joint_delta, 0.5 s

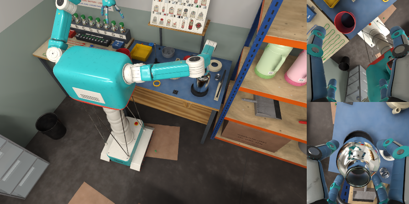R joints 53 99 -70 84 -66 76 -151, 370 -585 1001, -3 14 -99, 81 -57 -11, 84, tips 0 -49 123, 49 0 123, 0 49 123, -49 0 123. L joints 125 31 -67 69 -57 112 -14, 376 33 1340, -1 0 -100, 0 -100 0, 126, tips 0 73 123, 73 0 123, 0 -73 123, -73 0 123. Torso joints 494. Base. Camera -633 -616 2019, 52 22 -82, 30 -95 -6

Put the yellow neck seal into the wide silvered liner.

R527519522511502547517490t500504500i495500500m500496500r504500500 L500499500499500500500500 B500500500
